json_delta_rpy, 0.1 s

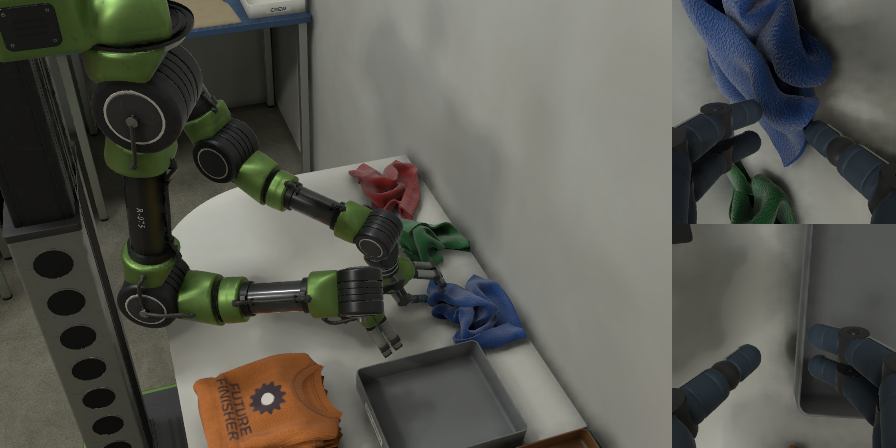R 419 -275 102, 38 0 -93, 16 -99 7, 30, tips 0 -24 146, 12 23 146, -12 23 146. L 582 -132 35, 77 0 -64, -64 9 -76, 28, tips 0 23 146, 12 -22 147, -12 -22 146. Base. Camera 61 -1103 1152, 23 72 -65, 95 -30 0

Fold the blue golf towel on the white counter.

{"left": {"position": {"x": 0.5, "y": -0.4, "z": 0.1}}}
